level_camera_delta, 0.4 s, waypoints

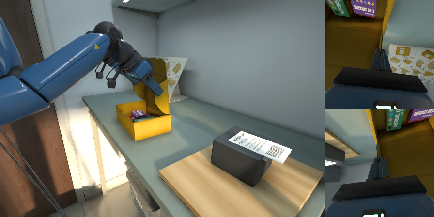R -17 129 537, 58 74 36, -53 0 85, 5. L -126 127 721, 60 73 34, -49 0 87, 2. Base. Camera 298, 0 34 94, 100 -1 0

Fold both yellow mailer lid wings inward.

R475519491518509473495 L480520483514492472498 B500500500
